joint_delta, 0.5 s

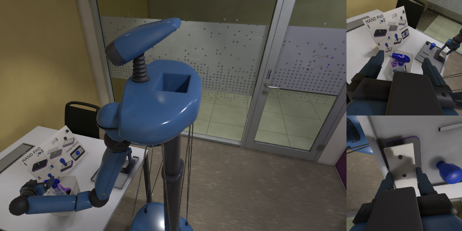R joints 6 -22 108 0 -85 -88, 289 -239 80, 0 0 -100, 99 -14 0, 56. L joints 29 17 96 70 -106 -72, 545 243 376, 33 -85 -41, -93 -36 0, 94. Torso joints 801. Base. Camera -252 834 1281, 13 -82 -56, -99 -16 0

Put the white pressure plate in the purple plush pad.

R511512478505509483494 B500500500
